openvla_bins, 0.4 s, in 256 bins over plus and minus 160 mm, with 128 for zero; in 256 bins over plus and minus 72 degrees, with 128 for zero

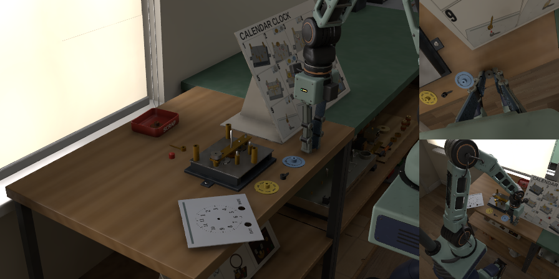R 249 6 1380, 1 88 47, 71 -34 62, 22. Base. Camera 671, 0 -89 -46

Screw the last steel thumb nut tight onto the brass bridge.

128 114 121 128 128 128 0 128 128 128
